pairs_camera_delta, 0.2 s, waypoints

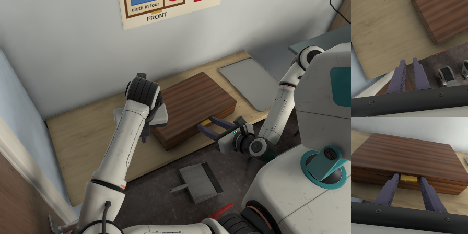R 118 28 977, -51 -27 82, 82 -43 38, 54. L -110 66 798, -16 45 88, 96 -13 24, 19. Base. Camera 1652, 2 -64 -77

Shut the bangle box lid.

R: position x=+9 y=+0 z=-17 rotation rx=+0.0 ry=+0.1 rz=+0.0 | L: position x=+0 y=+0 z=+0 | base forward=+0 left=+0 turn_left=+0.0
